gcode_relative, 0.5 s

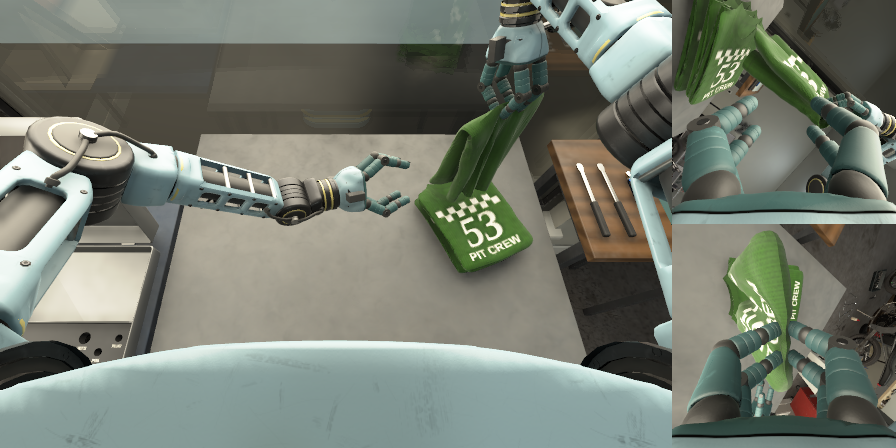R 552 -306 326, -38 -21 -90, -79 -43 43, 2, tips 18 -9 127, 19 9 129, -19 9 129, -19 -7 128. L 472 -125 211, 30 -94 -14, 64 9 76, 54, tips 19 35 131, 19 -35 131, -19 -35 131, -19 35 131. Base. Head 0 64. Camera 117 -1 752, 43 0 -90, 0 -100 0

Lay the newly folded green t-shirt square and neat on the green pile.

T1 G91 G1 X0.0 Y0.0 Z0.0 A0.0 B0.0 C0.0 S0.0
T2 G91 G1 X2.2 Y-11.0 Z38.6 A-8.5 B14.1 C1.5 S58.2
T2 M100 (thumb) 0.0 1.4 0.0
T2 M100 (index) 0.0 -1.6 0.0
T2 M100 (middle) 0.0 -1.6 0.0
T2 M100 (ring) 0.0 1.9 0.1
